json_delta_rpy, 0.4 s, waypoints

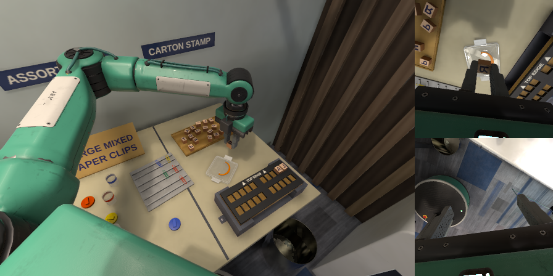R 346 -531 307, 0 0 -100, 0 -100 0, 110. L 544 109 118, 0 0 -100, -40 -92 0, 21. Base. Head 22 45. Camera 129 28 560, 65 26 -71, 37 -93 0

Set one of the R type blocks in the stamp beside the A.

{"right": {"position": {"x": 0.0, "y": -0.2, "z": 0.3}, "rotation": {"roll": 0.0, "pitch": -0.1, "yaw": 0.0}}, "left": {"position": {"x": -22.0, "y": -110.5, "z": -1.5}, "rotation": {"roll": -0.4, "pitch": 0.1, "yaw": -11.1}, "grip": 0.00}, "base": {"forward": 0.1, "left": 0.0, "turn_left": 0.0}, "head": {"pan": -0.1, "tilt": 0.0}}
